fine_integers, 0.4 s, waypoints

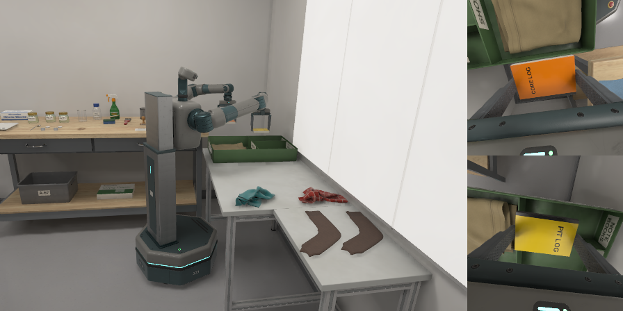R 740 8 949, 0 0 -100, 90 -43 0, 124. L 552 204 997, 0 0 -100, -90 43 0, 124. Base. Camera -902 -1870 1536, 57 76 -31, 81 -58 4
73986,763,94899,26526,16795,14,12416,55212,20396,99737,-16814,26527,3,12426,0,0,0

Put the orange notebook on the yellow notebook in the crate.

75930,371,90018,26525,16795,4,11200,55209,20399,99767,-16812,26527,10,11200,6,11,4
